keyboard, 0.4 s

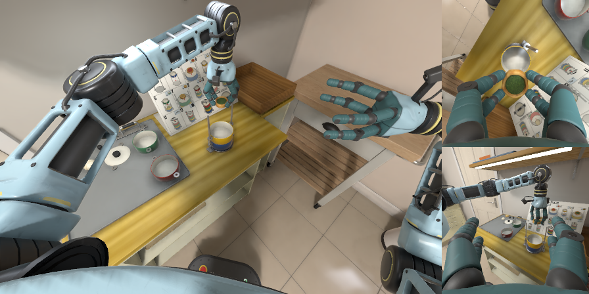R 228 211 272, -95 7 32, 32 3 95, 112, tips 19 -66 131, 19 66 131, -19 66 131, -19 -66 131. L 1 339 475, 0 100 0, -98 0 19, 31, tips 18 24 131, 19 -23 131, -19 -26 131, -19 25 131. Base. Camera 565, 0 78 62, 100 0 0

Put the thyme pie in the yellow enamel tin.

L> a2 f39 s2 x2
